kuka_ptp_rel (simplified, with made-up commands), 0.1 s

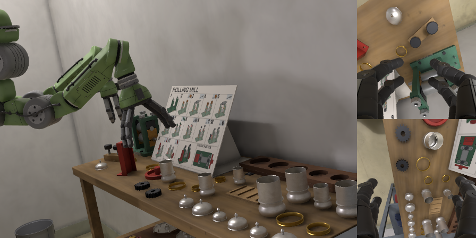R joints 45 -26 96 53 123 144 77, 379 -499 184, 14 -15 -98, 99 1 14, 126, tips 18 -74 147, 18 74 147, -18 74 147, -18 -74 147. L joints -24 -8 84 46 68 -157 -26, 496 14 178, 10 -5 -99, 46 89 0, 43, tips 18 30 147, 18 -30 146, -18 -30 147, -18 30 147. Torso joints 702. Base. Camera -193 -1706 430, 48 86 -16, 84 -51 -17

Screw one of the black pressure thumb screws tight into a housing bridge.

L: PTP_REL {A1 -0.12, A2 -0.92, A3 -3.47, A4 3.24, A5 -2.66, A6 2.88, A7 -1.65}
L: GRIP(43.2)
